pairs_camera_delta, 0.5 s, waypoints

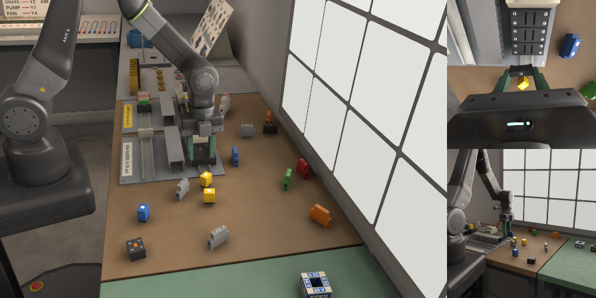R -63 12 1038, -3 85 53, 95 -13 27, 47. Base. Camera 1494, 3 -84 -54

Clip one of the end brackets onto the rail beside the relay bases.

position x=+11 y=+16 z=+24 rotation rx=-0.1 ry=+5.2 rz=+3.1 grip=-10 | base forward=+1 left=+1 turn_left=+0.0
